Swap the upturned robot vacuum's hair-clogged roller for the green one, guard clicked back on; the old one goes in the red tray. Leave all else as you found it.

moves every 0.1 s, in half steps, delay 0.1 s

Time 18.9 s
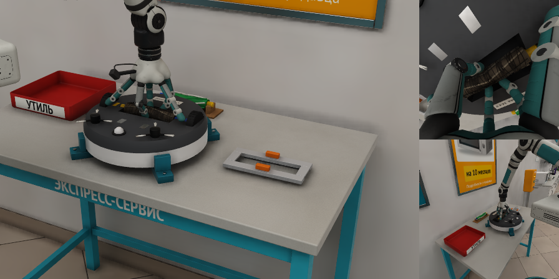C527 R462659611500600500544500590041t500471647i613463629m517523646r483523646l387463629e424511571

Rt500501500
Rt500502499i499500500m499499499r501499499l501500500
Rt500507497i498501502m497496498r503496498l502501502
Rt500512495i495502505m496494496r504494496l505502505
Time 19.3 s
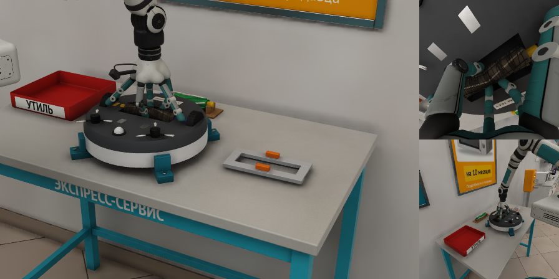C527 R462659611500600500544500590038t500472647i612464630m516522647r484521647l388463630e424511571

Rt500512495i494502505m495493496r505493496l506502505
Ri494502505m495492496r505491496l506502505
Rt500511495i494502505l506502505
Ri494502505m496492497l506502505
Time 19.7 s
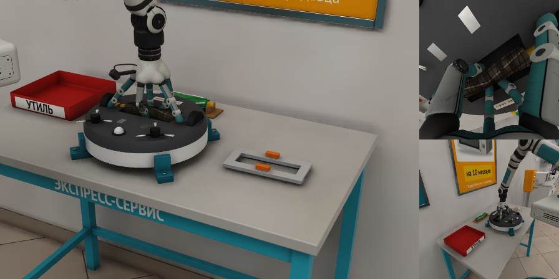C527 R462659611500600500544500590036t500473647i606466635m515521646r485521646l394466635e424511571

Ri494502504l506502504
R500496496
R501478497i496501503l505501503
R499458498502500499500i493502504l507502504
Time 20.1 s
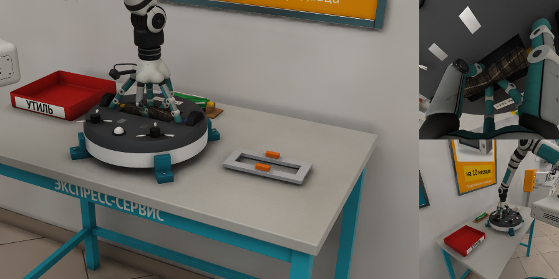C527 R462659611500600500544501590036t500473646i601467639m515521646r485521646l399467639e423511571

R497438499506500495500m496491496r504491496l507502504
R489428505511502490500i497501502l506502504
R465440533513508491500i496501502m497491496l506502503
R439462560512514494500
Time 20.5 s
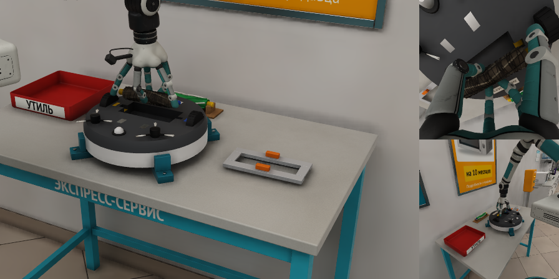C527 R459645614505600506546492588036t500473647i595469643m515521646r485521646l407470644e416499566

R425482577510516497500i498501501l502501501
R422490580510518497500i498501501l502501501
R423494578509518500500
R425496577509518500500
